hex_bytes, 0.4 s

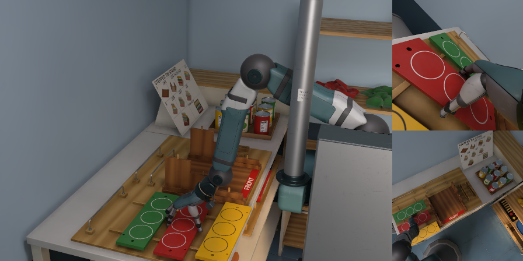R -29 937 1314, 0 100 0, -95 0 30, 93, tips 15 -7 125, 21 102 125, 4 101 126. Base. Camera 969, 0 41 91, 100 -1 0

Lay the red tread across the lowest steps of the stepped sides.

81B60E6538008118112E0800800800800800800800800800800800800
